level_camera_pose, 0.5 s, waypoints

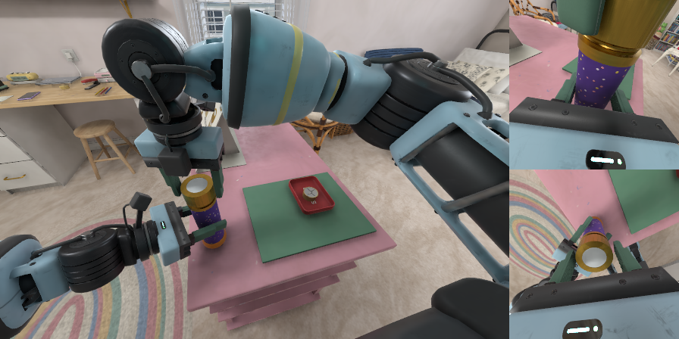R -106 243 213, 0 100 0, 100 0 -5, 69. L -93 342 223, 80 25 55, 57 2 -82, 54. Base. Head -15 42. Camera 434, 0 67 74, 100 0 0
R473561303500600500600500495069 L477586306580525555557502418054 B500500500 E500500

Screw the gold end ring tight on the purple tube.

R473561303500600501597499526048 L477585306579525555557501418045
